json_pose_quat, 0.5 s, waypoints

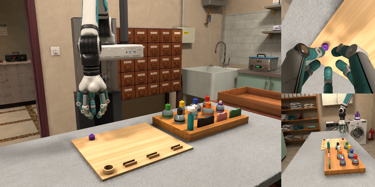R 530 -180 113, 0 0 -100, 99 -16 0, 33, tips 0 -24 146, 23 -7 147, 14 20 146, -14 20 147, -23 -8 146. Base. Camera 1358 -375 382, -88 42 -23, 43 90 -1
{"arm": {"position": [0.530, -0.180, 0.113], "rotation": [0.002, -0.761, -0.648, -0.001], "gripper": 0.033, "thumb": [0.000, -0.024, 0.146], "index": [0.023, -0.007, 0.147], "middle": [0.014, 0.020, 0.146], "ring": [-0.014, 0.020, 0.147], "little": [-0.023, -0.008, 0.146]}, "base": [0.000, 0.000, 0.000]}

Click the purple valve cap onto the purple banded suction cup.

{"arm": {"position": [0.531, -0.195, 0.059], "rotation": [-0.001, -0.762, -0.648, 0.001], "thumb": [0.000, -0.024, 0.147], "little": [-0.023, -0.008, 0.147]}}
